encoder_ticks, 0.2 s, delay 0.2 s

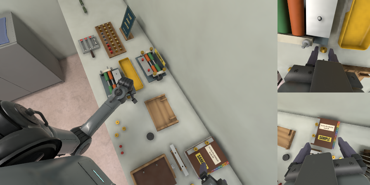R joints -34 -6 23 135 -43 -61 25, 330 -300 202, 57 0 -82, 0 -100 0, 94. L joints -6 -2 6 92 11 -85 46, 387 294 28, 0 0 -100, 89 -46 0, 36. Torso joints 595. Base. Head 42 69. Camera 202 37 902, 27 24 -93, 66 -75 0
1665,1975,2315,3589,1556,1353,2328,94,1978,2029,2122,3092,2168,1079,2568,36,595,0,0,2048,2521,2830

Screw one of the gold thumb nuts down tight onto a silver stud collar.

1666,1975,2315,3589,1555,1353,2328,94,1980,2027,2125,3078,2167,1092,2566,36,595,0,0,2048,2520,2830
